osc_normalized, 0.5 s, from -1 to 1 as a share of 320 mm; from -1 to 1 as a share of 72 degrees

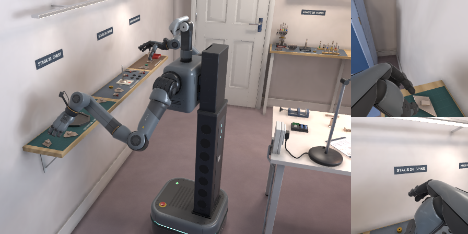R 464 -302 287, 58 50 -64, 81 -47 36, 96, tips 17 -13 122, 29 106 124, 6 107 125, -18 107 121. L 554 509 85, 63 -12 -77, 12 -96 25, 7, tips 17 -30 123, 25 -63 125, 6 -44 75, -13 -40 67. Base. Camera -561 1555 887, 35 -82 -46, -92 -40 1

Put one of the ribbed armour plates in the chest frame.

[0.000, 0.000, 0.000, 0.000, 0.000, 0.000, -1.00, 0.000, 0.000, 0.000, 0.000, 0.000, 0.000, 0.000, 0.000, 0.000, 0.000, 0.000, 0.000, 0.003, 0.023, -0.046, 0.000, 0.026, 0.043, 0.84, 0.000, 0.000, 0.000, 0.000, 0.000, 0.000, 0.000, 0.000, 0.000, 0.000, 0.000, 0.000, 0.000, 0.000, 0.000]
